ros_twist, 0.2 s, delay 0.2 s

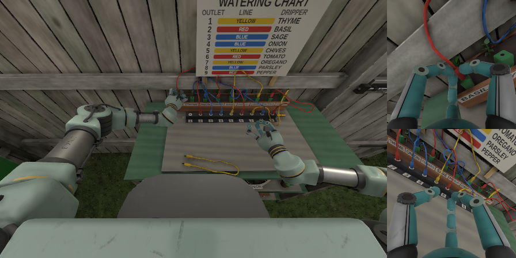R 481 -301 160, 97 10 -22, 10 -100 0, 17, tips 0 -34 146, 8 4 147, -6 3 146. L 745 99 135, 98 -9 -15, -10 -99 -6, 7, tips 0 24 130, 5 1 132, -5 1 131. Base. Head 0 53. Camera 101 -2 632, 60 0 -80, 0 -100 0

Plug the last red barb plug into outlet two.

right_twist: {linear: {x: -0.002, y: 0.000, z: 0.001}, angular: {x: 0.00, y: 0.00, z: 0.00}}
right_gripper: {position: 0.016}
right_thumb: {thumb_x: 0.000, thumb_y: 0.000, thumb_z: 0.000}
right_index: {index_x: 0.000, index_y: 0.000, index_z: 0.000}
right_middle: {middle_x: 0.000, middle_y: 0.000, middle_z: 0.000}
left_twist: {linear: {x: 0.000, y: 0.000, z: 0.000}, angular: {x: 0.00, y: 0.00, z: 0.00}}
left_gripper: {position: 0.007}
left_thumb: {thumb_x: 0.000, thumb_y: 0.052, thumb_z: 0.078}
left_index: {index_x: 0.076, index_y: -0.044, index_z: 0.132}
left_middle: {middle_x: -0.072, middle_y: -0.039, middle_z: 0.128}
cmd_vel: {linear: {x: 0.000, y: 0.000}, angular: {z: 0.00}}
head: {pan: 0.00, tilt: 0.00}
